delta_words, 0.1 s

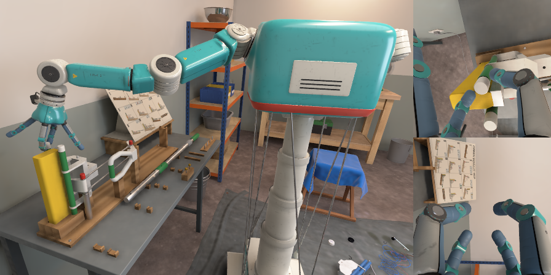R 285 151 1208, -99 3 12, 7 -70 71, 42, tips 0 -28 123, 28 0 123, 0 28 123, -28 0 123. L -458 297 642, -27 96 -6, -23 0 97, 30, tips 0 22 123, 92 0 112, 0 -22 123, -92 0 112. Base. Camera 584, 2 37 93, 100 -4 0

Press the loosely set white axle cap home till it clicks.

R right 0 open 1t500500499i500500500m500500500r500500500 L right 0 close 2t500497500i504500496m500502501r496500496 B500500500
